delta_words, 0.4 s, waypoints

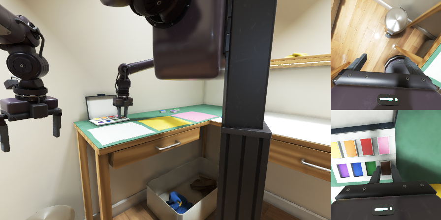R -269 205 930, -12 98 13, 73 0 69, 29. L -381 160 419, -16 98 8, 44 0 90, 110. Base. Camera 1031, 0 17 99, 100 0 0

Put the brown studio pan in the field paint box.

R right 0 tipaway 0 open 15 B500500500
